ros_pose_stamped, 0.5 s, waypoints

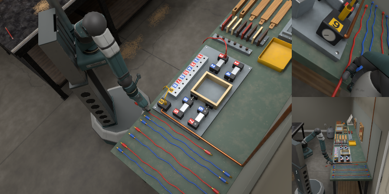R 245 -340 834, -10 19 -98, 44 -87 -21, 36, tips 15 11 113, 15 81 113, 6 43 74. Base. Camera 326 -1014 2100, -3 50 -87, 96 -22 -16
pose: {position: {x: 0.2451, y: -0.3400, z: 0.8342}, orientation: {x: -0.967, y: -0.230, z: 0.026, w: 0.105}}
gripper: {position: 0.0360}
thumb: {thumb_x: 0.0153, thumb_y: 0.0113, thumb_z: 0.1125}
index: {index_x: 0.0152, index_y: 0.0813, index_z: 0.1131}
middle: {middle_x: 0.0065, middle_y: 0.0434, middle_z: 0.0738}
base: {forward: 0.0000, left: 0.0000, turn_left: 0.000}

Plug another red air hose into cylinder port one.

pose: {position: {x: 0.2361, y: -0.3329, z: 0.8478}, orientation: {x: -0.978, y: -0.162, z: -0.001, w: 0.134}}
gripper: {position: 0.0177}
thumb: {thumb_x: 0.0173, thumb_y: 0.0233, thumb_z: 0.1065}
index: {index_x: 0.0172, index_y: 0.0673, index_z: 0.1075}
middle: {middle_x: 0.0065, middle_y: 0.0434, middle_z: 0.0739}
base: {forward: 0.0001, left: 0.0000, turn_left: 0.000}
